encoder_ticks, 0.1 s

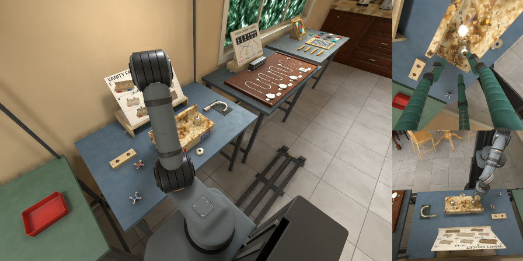R joints 1 25 22 110 -15 55 153, 521 -154 181, 1 -1 -100, -22 -98 1, 62. Torso joints 776. Base. Camera -3 115 808, 49 -46 -74, -69 -73 0
2063,2327,2296,3305,1876,2673,3784,62,776,0,0,2048

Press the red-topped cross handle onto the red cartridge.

2031,2289,2307,3334,1891,2630,3763,62,775,0,0,2048
